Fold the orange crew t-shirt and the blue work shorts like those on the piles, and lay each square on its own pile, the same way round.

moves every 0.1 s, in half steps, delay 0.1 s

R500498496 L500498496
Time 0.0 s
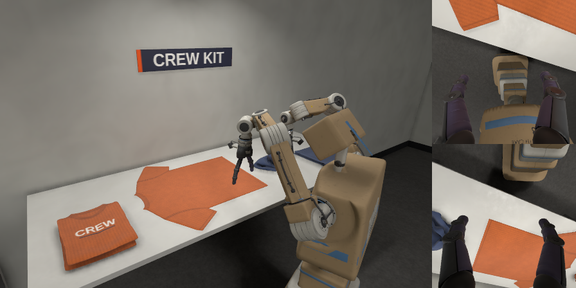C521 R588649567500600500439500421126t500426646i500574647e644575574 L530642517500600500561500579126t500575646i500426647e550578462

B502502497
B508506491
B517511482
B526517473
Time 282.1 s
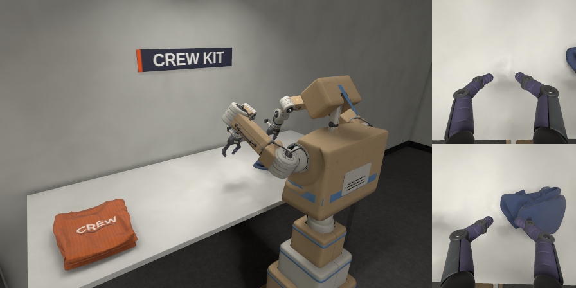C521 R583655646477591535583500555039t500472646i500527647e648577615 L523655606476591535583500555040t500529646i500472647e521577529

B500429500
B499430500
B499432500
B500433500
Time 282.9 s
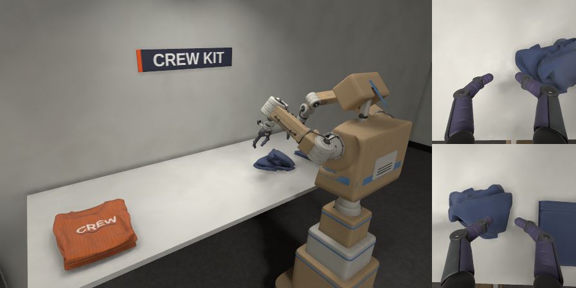C521 R629655677476591535583500555039t500472646i500527647e694577646 L568655637476591535583501555040t500529646i500472647e568577560

B500447501
B500451501
B500454500
B500457500
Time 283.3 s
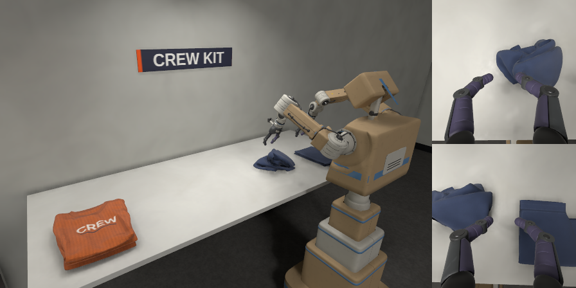C521 R646655688476591535583500556039t500472646i500527647e712577658 L586655649476591535583500555040t500529646i500472647e586577572

R500496496 B500461500
B499465500
B499468500
B500473500
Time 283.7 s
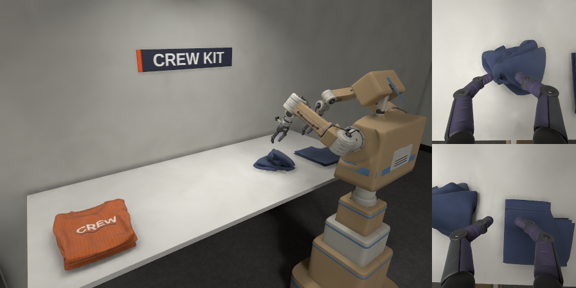C521 R659655697476591535583500556039t500472646i500527647e726577667 L599655657476591535583501555040t500529646i500472647e600577581

B500476500
B500480500
B500483500
B500488500
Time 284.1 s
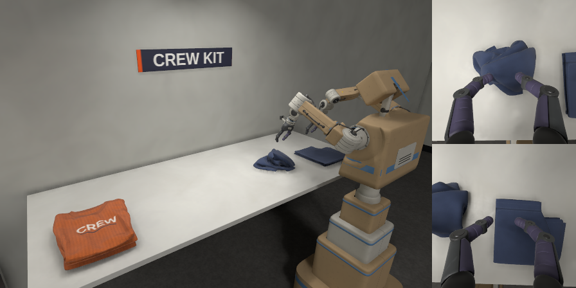C521 R667655702476591535583500556039t500472646i500527647e735577672 L607655662476591535583501555040t500529646i500472647e608577587

B500492500
hold
hold
hold
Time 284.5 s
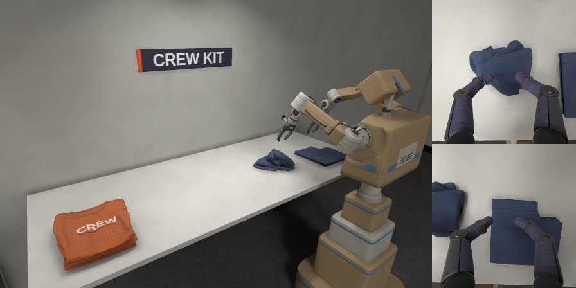C521 R669655704476591535583500556039t500472646i500527647e738577674 L609655664476591535583501555040t500529646i500472647e611577589

B500501498
B502506490
B506513475
B509522459
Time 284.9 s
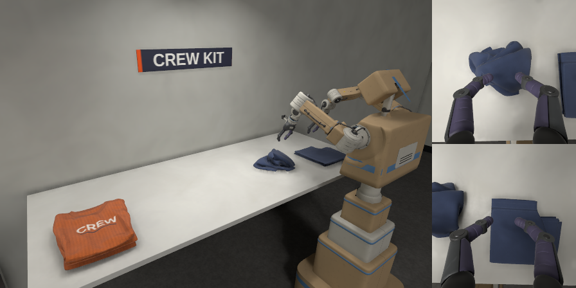C521 R671655704477591535584500554039t500472646i500527647e738577674 L610655665477591536584501554040t500529646i500472647e610577590

B512529446
B515535434
B517537429
B519540424
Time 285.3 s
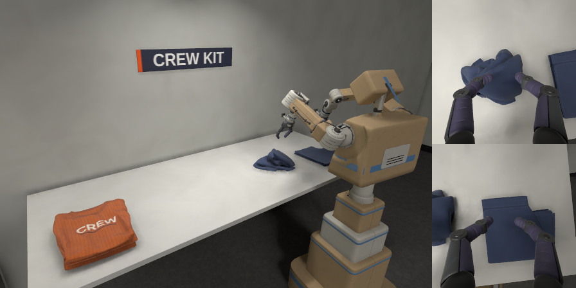C521 R679655707483591539592500540039t500472646i500527647e740577668 L612655679483591539592500540040t500529646i500472647e602578603

B519540425
B517537430
B514531440
B511525452
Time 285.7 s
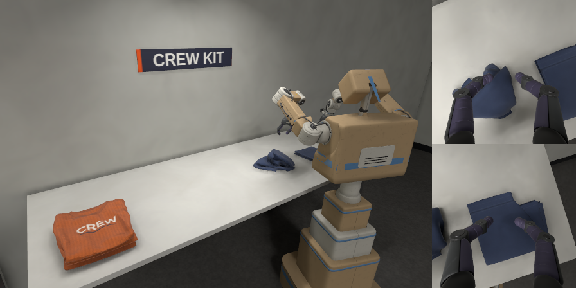C521 R689655710491591541598500520039t500472646i500527647e742577658 L619655696491591541598500520040t500529646i500472647e594578623

B507518466
B503509484
hold
hold
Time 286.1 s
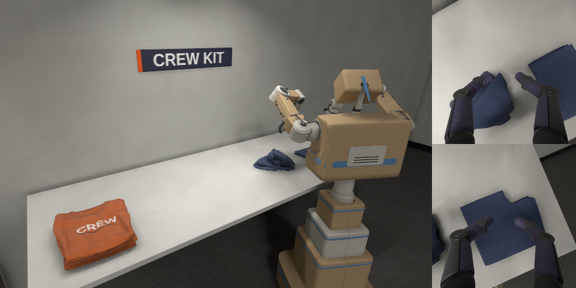C521 R694655710495591542599500512039t500472646i500527647e743577653 L623655702495591542599500512040t500529646i500472647e592577634

hold
hold
hold
hold
